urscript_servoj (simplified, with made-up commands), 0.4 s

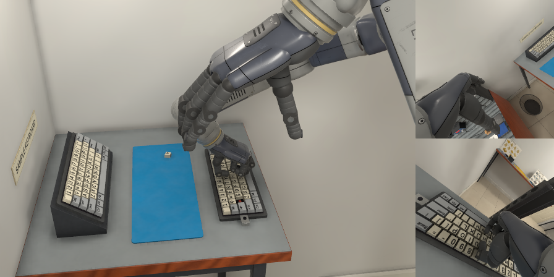R joints 36 60 -89 59 75 -110 -160, 423 -265 18, 0 0 -100, -99 -11 0, 11, tips 18 28 107, 18 63 108, 6 45 62, -11 43 56, -22 41 51. L joints 54 94 -36 99 75 -115 35, 454 274 475, 0 0 -100, -100 0 0, 96, tips 15 12 123, 21 -106 124, 4 -106 125, -13 -107 122, -28 -104 102. Torso joints 675. Base. Camera 498 743 750, -1 -85 -52, -100 1 0
right: servoj([0.6363, 1.0396, -1.5598, 1.0252, 1.3132, -1.9257, -2.7962])
right: rq_move(226)
right: set_thumb([0.018, 0.028, 0.107])
right: set_index([0.018, 0.063, 0.108])
right: set_middle([0.006, 0.045, 0.062])
right: set_ring([-0.011, 0.043, 0.056])
right: set_little([-0.022, 0.041, 0.051])
left: servoj([0.9352, 1.6433, -0.6272, 1.7304, 1.3100, -2.0082, 0.6101])
left: rq_move(0)
left: set_thumb([0.015, 0.012, 0.123])
left: set_index([0.021, -0.106, 0.124])
left: set_middle([0.004, -0.106, 0.125])
left: set_ring([-0.013, -0.107, 0.122])
left: set_little([-0.028, -0.104, 0.102])
set_torso([0.675])
set_base([0.000, 0.000, 0.0000])

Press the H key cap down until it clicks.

right: servoj([0.6479, 1.0494, -1.5676, 1.0470, 1.3221, -1.9156, -2.7877])
right: rq_move(225)
right: set_thumb([0.018, 0.029, 0.106])
right: set_index([0.017, 0.065, 0.108])
right: set_middle([0.006, 0.044, 0.072])
right: set_ring([-0.011, 0.041, 0.062])
right: set_little([-0.022, 0.040, 0.056])
set_base([0.000, 0.000, 0.0002])
